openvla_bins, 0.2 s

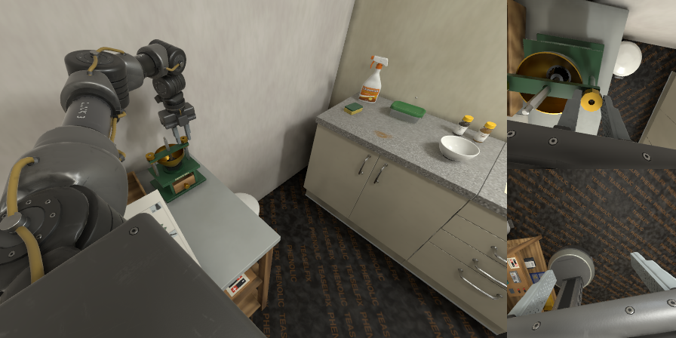R 584 242 261, 0 72 69, 74 47 -48, 110. L -259 -114 851, -1 72 70, 78 -44 46, 29. Base. Head 42 44. Camera 1521, 0 -72 -70

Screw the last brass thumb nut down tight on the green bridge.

128 128 128 128 128 128 255 127 128 129 128 127 127 48 128 128 128 128 128
